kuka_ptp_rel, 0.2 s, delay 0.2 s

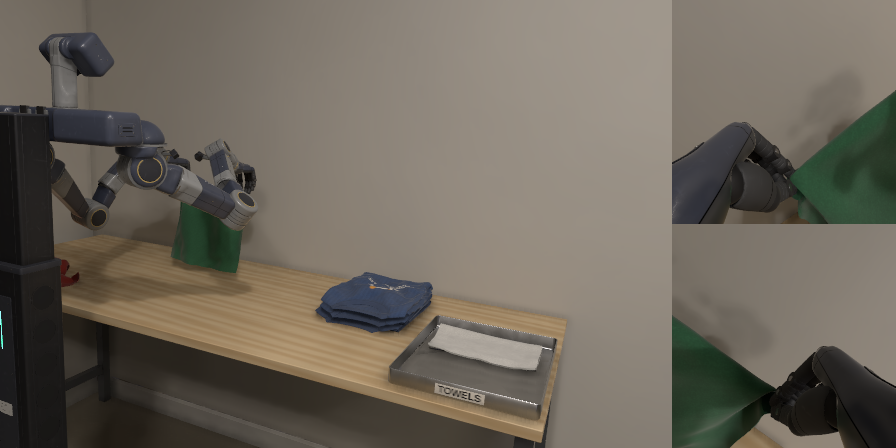R joints 25 67 -57 85 24 -71 38, 675 -118 324, 37 2 -93, 93 6 37, 0, tips 15 40 125, 22 48 125, 4 50 126, -13 47 122, -28 49 109. L joints 3 52 -14 85 5 -77 9, 676 138 324, 37 -3 -93, -93 7 -37, 0, tips 15 -40 125, 21 -52 126, 4 -51 125, -13 -47 122, -27 -49 110. Torso joints 651. Base. Camera -1022 -1267 607, 89 41 -19, 42 -91 5

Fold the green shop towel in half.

R: PTP_REL {A1 0.01, A2 -1.29, A3 -0.47, A4 -0.55, A5 -0.69, A6 1.24, A7 -0.11}
L: PTP_REL {A1 -0.06, A2 -1.04, A3 -0.14, A4 -0.75, A5 -0.17, A6 1.36, A7 -0.07}
